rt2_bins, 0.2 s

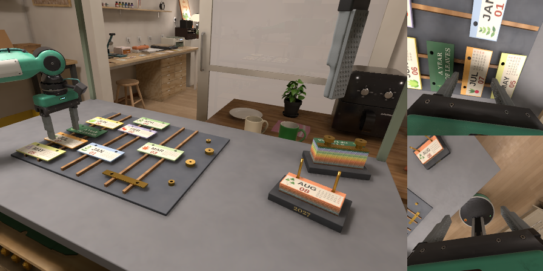R 497 -59 334, 0 0 -100, 0 -100 0, 110. L 270 687 54, -1 0 -100, -84 -54 0, 72. Base. Camera 269 -131 387, 48 76 -43, 86 -51 4

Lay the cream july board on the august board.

0 128 128 128 128 128 128 0 128 129 115 128 128 128 88 128 128 128
